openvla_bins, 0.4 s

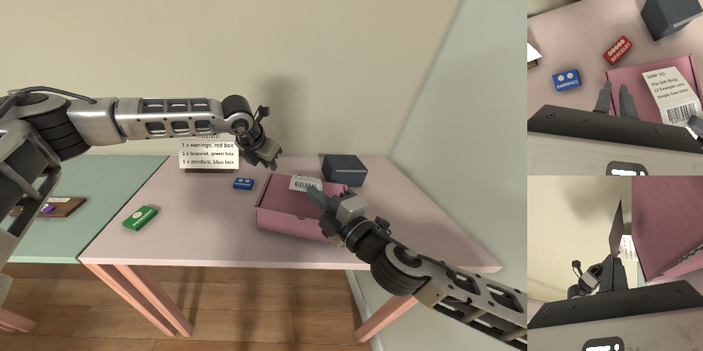R 120 41 432, -44 -51 74, -1 83 56, 0. L 19 -31 527, 35 43 83, 77 37 -51, 16. Base. Head 14 36. Camera 1358, 0 -81 -59

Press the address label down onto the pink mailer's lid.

128 132 131 124 129 128 0 134 130 128 128 125 126 37 128 128 128 128 128
